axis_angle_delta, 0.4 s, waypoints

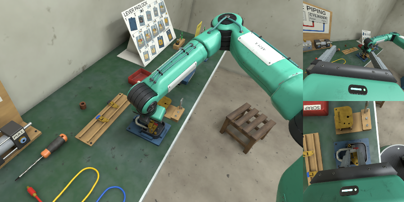R 475 -408 68, -12 -44 -89, -97 23 1, 22. L 506 68 316, 42 -90 -7, -89 -43 15, 110. Base. Camera 410 115 675, 10 -71 -70, -98 -21 7

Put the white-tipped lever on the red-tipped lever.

right position: -0.9 -0.4 -1.5; rotation: -0.38 -0.03 -0.92 3.8; gripper: 0.0
left position: 0.0 0.0 0.0
base: 0.0 0.0 0.0
